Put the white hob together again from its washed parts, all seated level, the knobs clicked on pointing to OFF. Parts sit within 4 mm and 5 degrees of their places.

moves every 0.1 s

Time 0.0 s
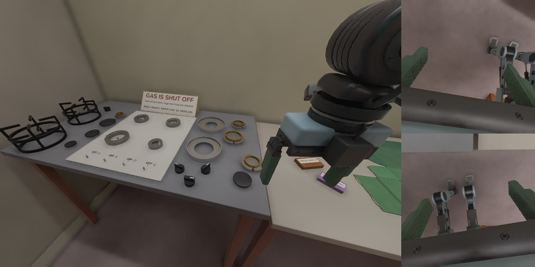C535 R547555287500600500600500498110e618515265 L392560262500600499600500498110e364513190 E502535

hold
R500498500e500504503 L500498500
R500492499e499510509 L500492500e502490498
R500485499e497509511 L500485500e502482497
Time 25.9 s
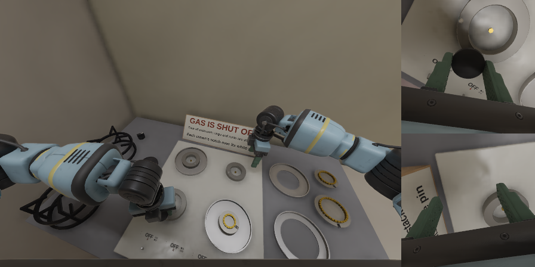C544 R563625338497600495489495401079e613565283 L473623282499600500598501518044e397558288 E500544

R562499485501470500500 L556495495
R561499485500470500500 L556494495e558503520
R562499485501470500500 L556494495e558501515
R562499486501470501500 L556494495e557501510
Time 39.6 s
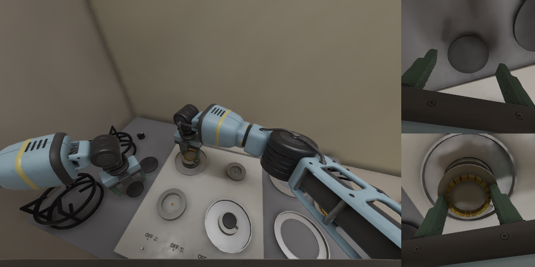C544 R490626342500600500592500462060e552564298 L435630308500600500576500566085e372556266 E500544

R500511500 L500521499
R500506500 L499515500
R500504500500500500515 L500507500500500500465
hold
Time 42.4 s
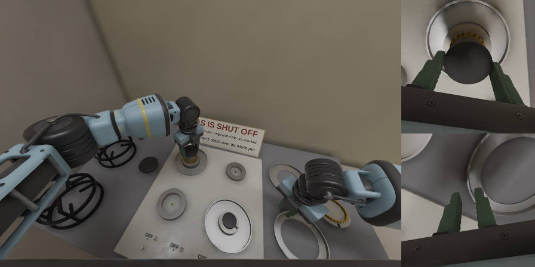C544 R573627286500600500544500410020e640561250 L489618343499600500576500565064e426554299 E500544

hold
hold
hold
L500504500
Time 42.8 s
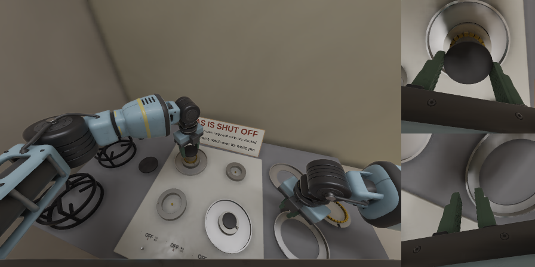C544 R573627286500600500544500410020e640561250 L489619343500600500576500566064e426554299 E500544

R500501500 L500509499
R499508500 L499515499
R498515500 L499518500
R498519499499501501500 L500516500
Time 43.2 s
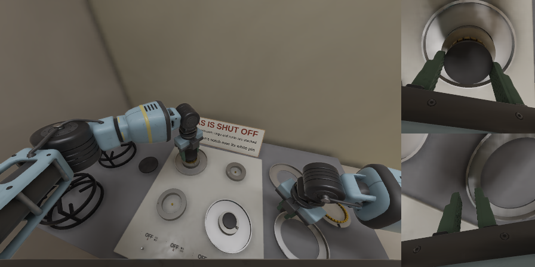C544 R573631286500600500543500410020e639562250 L489626342500600500575501566064e427558298 E500544

R499519499 L500510500
R500513500500500500500 L500506499
R500506500500500500480 L500504499500500500516
R500502500500500500500 L500502500
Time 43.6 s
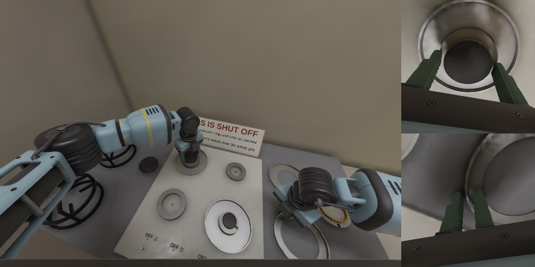C544 R573636286500600499543500410009e639565251 L489628342500600500576500566080e427560298 E500544

hold
hold
R500499500 L500498500
R500492500 L500491500
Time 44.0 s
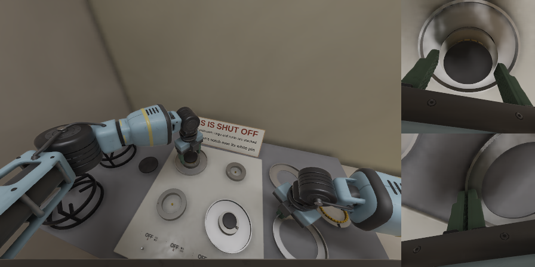C544 R573635285500600499543499410003e639565251 L489628342500600500576501566080e427560298 E500544

R499481501501502500500 L497483498500500500460
R492468502500507500500 L483478491500500500460
R482459504499512501500 L467478482500500500460e459485493
R465463509499515500500 L455482476500500499466e447486487
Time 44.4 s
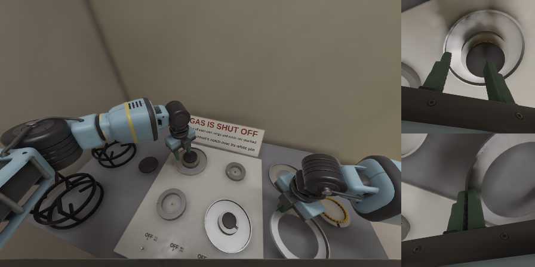C544 R567621287499600500530500405003e638562254 L479619337500600501576500565040e417555297 E500544

R451474513498517500500e468507551 L449487472e443490481
R443486516498517500500e457512555 L446490471
R441494516499517500500e451514551 L445490471
R440499515499517500500e448514545 L446491470
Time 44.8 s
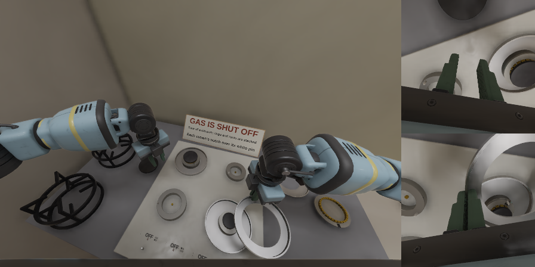C544 R543616294499600497505498400003e620567276 L456614324500600500576499565028e393551286 E500544

R440500515499518500500 L446492470
R440499516499518500500 L445490471
R440500516499517500500 L445491470
R440500515499517501500 L446491470
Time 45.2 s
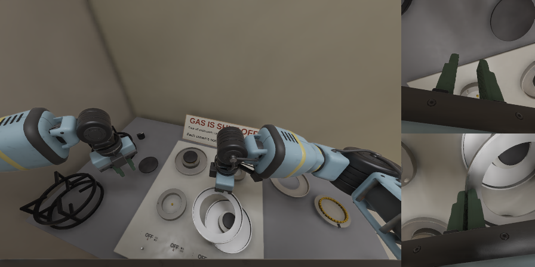C544 R516616301498600496478495403003e595571291 L432610311501600500576499565028e372549267 E500544

R441500515499517501500 L447491470
R442501515499517500500 L447491471
R444503515499516500500 L446492471500500501500
R454507512499513500500 L447492471
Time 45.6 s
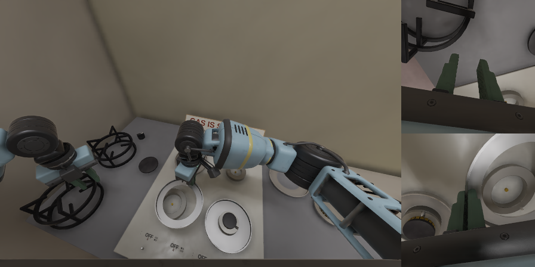C544 R491617307497600494454494411003e570572296 L409606298500600500576500565028e359547242 E500544

R468510509500510501500 L450491472
R483510505500506501500 L458492477
R494508503 L468494482
R499505501 L480497489
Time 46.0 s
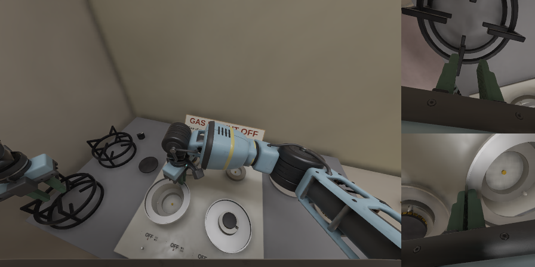C544 R484621309497600494448493415003e560574296 L392603288500600500576500565028e355545221 E500544

L489499495
hold
hold
hold
L500500500
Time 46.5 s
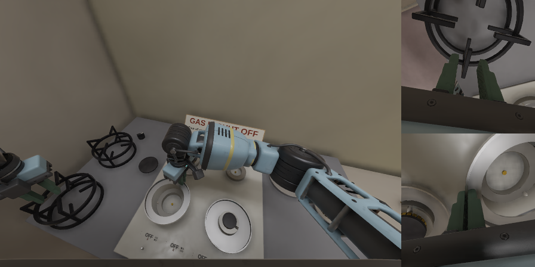C544 R484621309496600494448493415003e560574296 L390603288500600500576500565028e355544219 E500544

R501501500
R503508500500501500500
R505517500 L500501500
R504521501 L501508500
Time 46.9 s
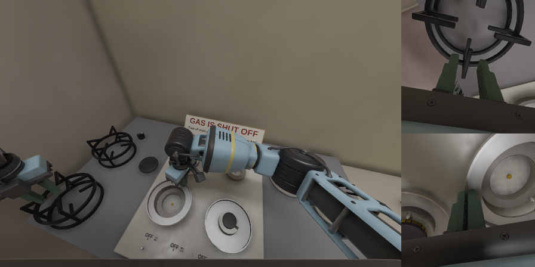C544 R486626309497600494447493415003e561576295 L390603288500600500576500565028e355544219 E500544

R502521500 L502515500
R501518500 L502520500
R500515500 L500520500
R500510500 L500514499
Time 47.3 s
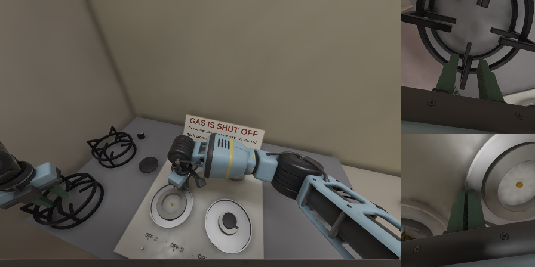C544 R486634309497600494447493415003e562579294 L391611287500600500576500565028e355545220 E500544

R500505500501500500511 L500507500500500500472
R500501500
L500501500
hold
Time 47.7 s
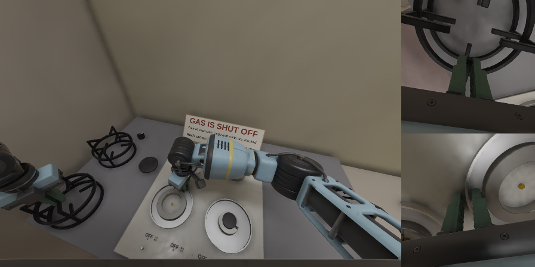C544 R486635309497600495447494415014e562580294 L391613287500600500576500565008e355545220 E500544

R500499500 L500499500
R500491500499499500500 L501492500500502500500
R504482499500497500540 L506484500500504500500
R522480496500491500540 L522480501500511500500
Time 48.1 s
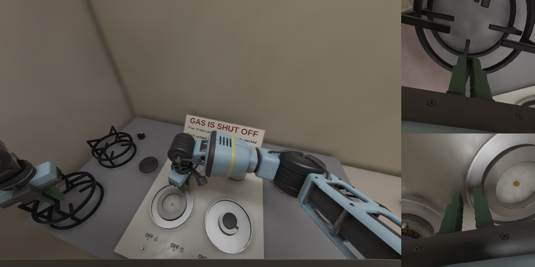C544 R487630309497600495449494414016e563578294 L392610287500600499578500563007e355545220 E500544

R543484493500484501540 L540483500501518501500
R557489493500479501540 L554488501501522501500
R563495491500478501540 L560495501501523500500e508502545
R565499490500477500540 L561500501500524500500e513500553
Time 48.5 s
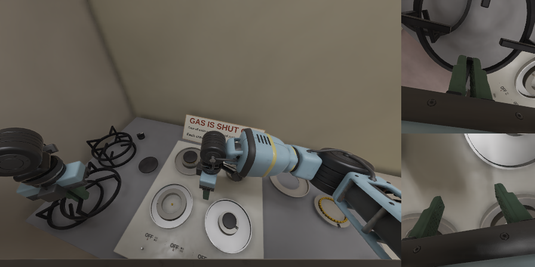C544 R509625306497600495475494403074e585575293 L413605288500600499593500536007e357546235 E500544

R565500490500477500527 L560501501500524500500e518499557
R565500490500477500500 L561503499500524500500
R565500490500477500500 L561503498501524500500
R564498491500477501500 L561501497501524499500
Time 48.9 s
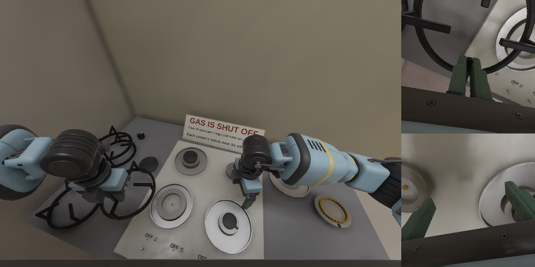C544 R541625301498600495515496401101e611570282 L443607287499600499600500495007e368547261 E500544

R564500490500477500500 L560502495501524499500
R564500490501477500500 L560502493501524500500e550503551
R564500490501477500500 L560502491501524500500e555502547
R565499490501477500500 L560502489501524499500e559503540
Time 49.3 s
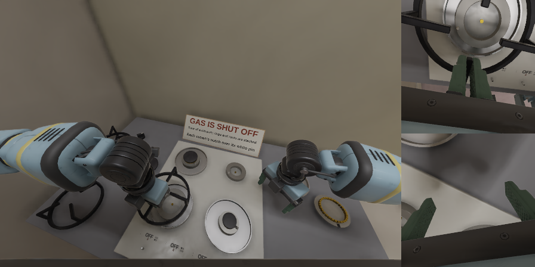C544 R569625297499600496548497412101e633562263 L470609284499600499591500459007e390549284 E500544

R565500490501477500500 L559502487500524499500e561504534
R564499491501477501500 L559501486500524499500e564503528
R564500490501477500500 L559502486500524499500e566504522
R564499490501477500500 L559502486501524499500e565503516
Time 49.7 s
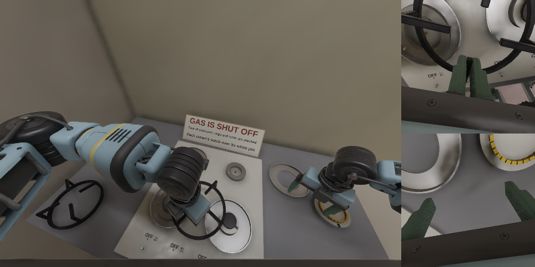C544 R597624292500600498575499434101e645553240 L496610278499600499570500429007e418551297 E500544

R562499490501478500500 L556501487501523499500e562502509
R553499492502481500500 L546501489501519499500e550501504
R541499494501485500500 L535500492501514499500e537500501
R525500496500491499500 L521500496500508499500e522500499
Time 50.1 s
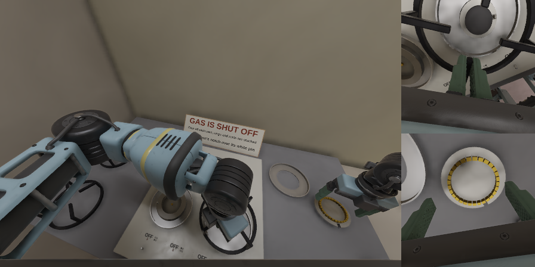C544 R618624289499600500589500455101e648546224 L514611274499600500549500413007e440552300 E500544

R512499499500496499500 L511498499500503499500
R504500500
R501500500500500500500 L501499500
R500500500 L500499500501500499500
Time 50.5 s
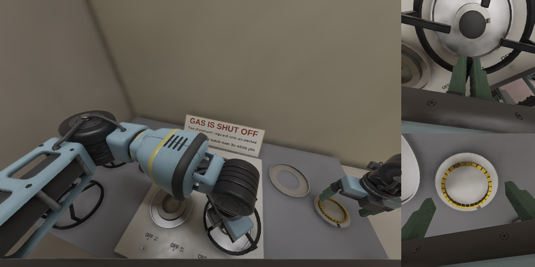C544 R620624289500600499590500457101e648546222 L516611274499600499548500412007e444552300 E500544

R500500500 L500498500
L500499500
L499506500
R500501500 L499514500500500499500
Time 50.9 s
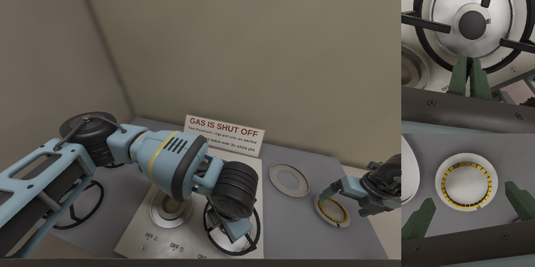C544 R620624289500600500590500457101e648546222 L516614274500600500547500412007e443553300 E500544

R498508500 L498521500
R497515499 L498524500
R498520499 L500519500
R499520500 L500512500
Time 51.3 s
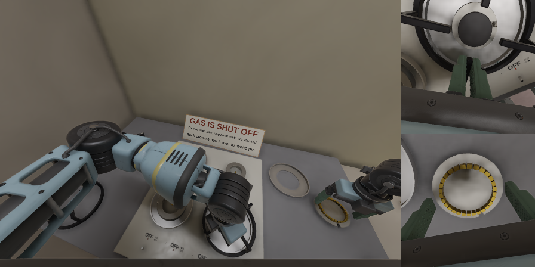C544 R620630289500600499590500457101e648547224 L515622274500600499548500412007e443559299 E500544

R500514500 L500507500
R500507500501500500468 L500504500500500499516
R500503500 L501501500
hold
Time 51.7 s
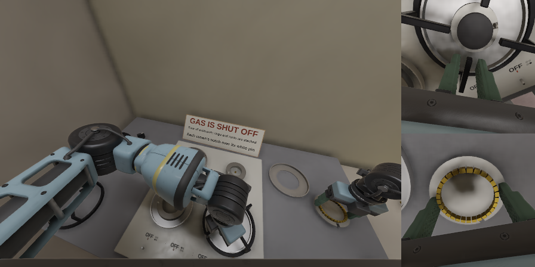C544 R620634289500600500590500457082e648548226 L516625274501600500547499412023e443561299 E500544

hold
R500500500500500500500 L500499500
R500493500500501500500 L499492500
R498482500500503500500 L496484501500500500504
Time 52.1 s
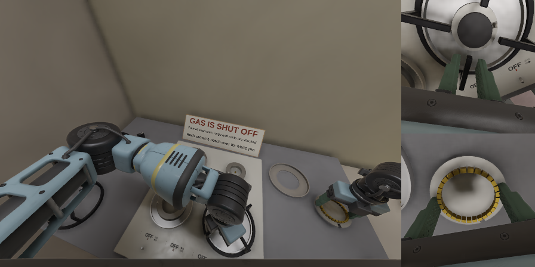C544 R619632289500600500590500456082e648548225 L515622274501600500547499412023e442560299 E500544

R491467501500506500500 L481481504500499500500
R481458501500510500500 L462483508500498500500e461485502
R464462501500513500500 L448489512500497500500e446487498
R449473502500514500500 L441496513500497500500e437492491
